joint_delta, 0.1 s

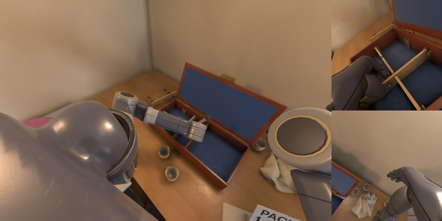R joints -34 105 26 59 -51 -115 -10, 558 -81 1311, 0 0 -100, 100 0 0, 96, tips 15 -12 123, 21 106 124, 4 106 125, -13 107 122, -28 104 102. L joints 52 63 -111 104 24 -105 141, 441 290 820, 19 5 -98, -18 -98 -8, 0, tips 16 -40 124, 21 -56 125, 4 -53 125, -13 -49 121, -28 -53 109. Torso joints 569. Base. Head 45 47. Camera 89 57 1430, 48 48 -74, 71 -70 0

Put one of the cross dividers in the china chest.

R500501500498500501501500 L500498499496500503500500t500501500i500499500m500499500r500499500l500499500 B500500500 E499500
